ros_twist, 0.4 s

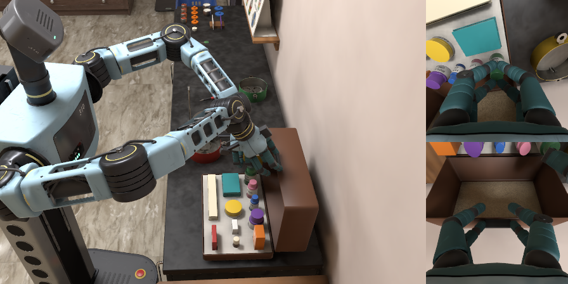R 626 70 240, 56 10 -82, -18 98 0, 36, tips 19 -26 131, 19 26 131, -19 31 132, -19 -28 132. L 554 184 114, 19 -1 -98, 8 100 0, 0, tips 18 7 132, 19 -7 132, -19 -9 131, -19 8 131. Base. Camera 577 -707 1013, -11 73 -68, 99 15 0

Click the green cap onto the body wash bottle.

right_twist: {linear: {x: -0.001, y: 0.000, z: 0.001}, angular: {x: 0.00, y: 0.00, z: 0.00}}
right_gripper: {position: 0.036}
right_thumb: {thumb_x: 0.000, thumb_y: 0.000, thumb_z: 0.000}
right_index: {index_x: 0.000, index_y: 0.000, index_z: 0.000}
right_middle: {middle_x: 0.000, middle_y: 0.000, middle_z: 0.000}
right_ring: {ring_x: 0.000, ring_y: 0.000, ring_z: 0.000}
left_twist: {linear: {x: -0.001, y: 0.000, z: -0.037}, angular: {x: 0.00, y: 0.00, z: 0.00}}
left_gripper: {position: 0.000}
left_thumb: {thumb_x: 0.000, thumb_y: -0.010, thumb_z: -0.003}
left_index: {index_x: 0.000, index_y: 0.013, index_z: -0.005}
left_middle: {middle_x: 0.000, middle_y: 0.010, middle_z: -0.005}
left_ring: {ring_x: 0.000, ring_y: -0.010, ring_z: -0.005}
cmd_vel: {linear: {x: 0.000, y: 0.000}, angular: {z: 0.000}}
